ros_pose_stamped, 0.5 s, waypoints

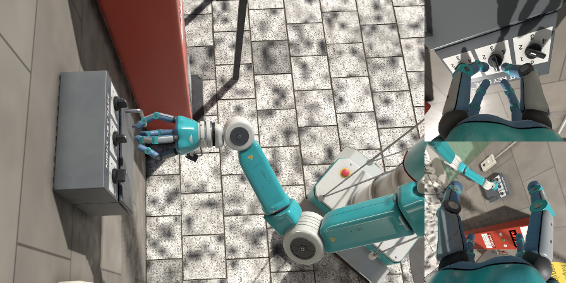R 280 -27 1516, 29 91 -29, 95 -23 21, 126, tips 0 -73 123, 72 0 123, 0 72 123, -72 0 123. L 590 589 1274, 71 70 -1, -61 62 -49, 32, tips 0 23 123, 24 0 123, 0 -23 123, -23 0 123. Camera 239 740 2263, 22 -24 -95, -74 -67 0
right_pose: {position: {x: 0.2801, y: -0.0268, z: 1.5159}, orientation: {x: -0.591, y: -0.544, z: -0.516, w: 0.296}}
right_gripper: {position: 0.1261}
right_thumb: {thumb_x: 0.0000, thumb_y: -0.0725, thumb_z: 0.1232}
right_index: {index_x: 0.0724, index_y: 0.0000, index_z: 0.1233}
right_middle: {middle_x: 0.0000, middle_y: 0.0724, middle_z: 0.1233}
right_ring: {ring_x: -0.0724, ring_y: 0.0000, ring_z: 0.1233}
left_pose: {position: {x: 0.5903, y: 0.5893, z: 1.2736}, orientation: {x: -0.424, y: 0.568, z: 0.094, w: 0.699}}
left_gripper: {position: 0.0324}
left_thumb: {thumb_x: 0.0000, thumb_y: 0.0228, thumb_z: 0.1234}
left_index: {index_x: 0.0235, index_y: 0.0000, index_z: 0.1235}
left_middle: {middle_x: 0.0000, middle_y: -0.0230, middle_z: 0.1234}
left_ring: {ring_x: -0.0229, ring_y: 0.0000, ring_z: 0.1234}

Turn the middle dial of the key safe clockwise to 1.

right_pose: {position: {x: 0.2801, y: -0.0267, z: 1.5160}, orientation: {x: -0.591, y: -0.544, z: -0.517, w: 0.296}}
left_pose: {position: {x: 0.6010, y: 0.5989, z: 1.2742}, orientation: {x: -0.495, y: 0.508, z: 0.000, w: 0.705}}
left_gripper: {position: 0.0327}
left_index: {index_x: 0.0236, index_y: 0.0000, index_z: 0.1235}
left_middle: {middle_x: 0.0000, middle_y: -0.0233, middle_z: 0.1235}
left_ring: {ring_x: -0.0231, ring_y: 0.0000, ring_z: 0.1235}
